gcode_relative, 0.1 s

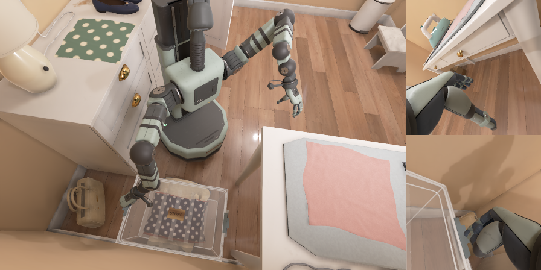R 292 -623 341, -4 -20 -98, -17 -96 21, 0, tips 17 36 68, 16 31 101, 5 36 63, -9 33 56. L 439 248 690, 1 0 -100, -100 -8 -1, 81, tips 13 10 103, 18 -89 104, 3 -89 105, -11 -90 102. Camera 614 -411 1419, -35 30 -89, 59 80 3

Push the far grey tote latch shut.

T1 G91 G1 X0.3 Y1.1 Z16.9
T1 M100 (index) 0.6 -1.0 0.3
T2 G91 G1 X0.0 Y0.2 Z0.0
